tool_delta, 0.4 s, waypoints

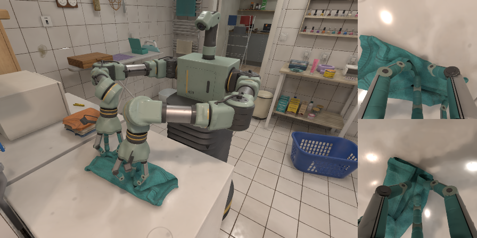R -264 480 556, -12 98 -18, 49 21 84, 29, tips 0 -22 147, 20 11 147, -19 11 147. L -144 473 418, -18 98 -12, -85 -21 -49, 29, tips 0 23 147, 19 -11 146, -19 -11 146. Base. Camera 1368, 1 51 86, 100 -2 0

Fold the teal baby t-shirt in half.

R505494468492498486504t500498500i502501500m497501500 L499497464508501490505t500503500i503499500m497499500 B500500500
